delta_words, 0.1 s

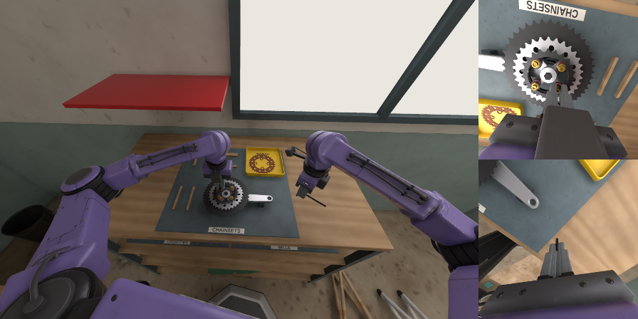R 217 474 301, 0 100 0, 64 0 77, 4. L -73 513 358, 0 100 0, -100 0 8, 9. Base. Head 13 46. Camera 598, 0 72 70, 100 0 0

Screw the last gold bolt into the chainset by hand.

R right 0 close 4 L away 1 cw 36 close 9 B500500500 E500500
